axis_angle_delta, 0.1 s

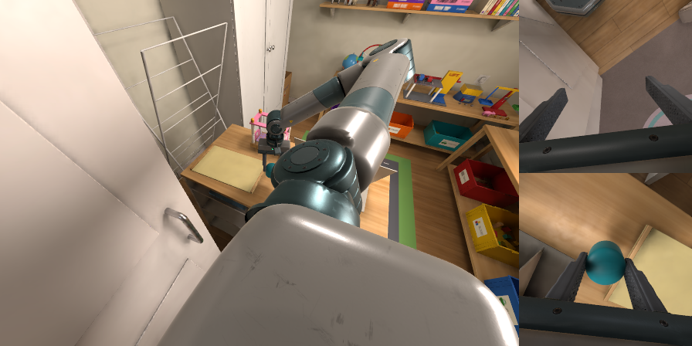R 259 -592 883, 1 -1 -100, 95 32 0, 59. L 139 580 1177, 0 0 -100, -86 50 0, 128. Base. Head -65 50. Camera 83 -70 1508, 27 -58 -77, -91 -42 0

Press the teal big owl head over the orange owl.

right position: -7.6 1.6 0.8; rotation: 0.75 0.65 -0.14 0.5; gripper: 4.6
left rotation: -0.45 -0.90 -0.01 0.1
base: 0.0 0.0 0.0
head: 0.1 0.0
